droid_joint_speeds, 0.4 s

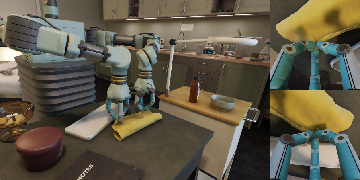R joints 92 5 -105 82 -112 90 -39, 506 37 799, 0 0 -100, -2 -100 0, 5, tips 0 -11 145, 10 3 144, -9 5 144. L joints 90 36 -101 98 -121 95 -58, 513 184 799, 0 1 -100, -2 -100 -1, 6, tips 0 12 145, 9 -5 145, -9 -5 145. Torso joints 273. Base. Camera 940 -355 1114, -63 71 -31, 73 68 5

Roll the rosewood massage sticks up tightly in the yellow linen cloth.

[0.17, 0.15, 0.06, 0.19, 0.07, 0.11, 0.07, 0.74, 0.000, -0.006, -0.001, 0.005, 0.007, 0.000, -0.006, 0.001, -0.001, 0.12, 0.05, 0.02, 0.13, 0.05, 0.10, 0.01, 0.74, 0.000, 0.005, 0.002, 0.005, -0.001, -0.001, -0.005, -0.002, -0.001, 0.000, 0.000, 0.000, 0.000]
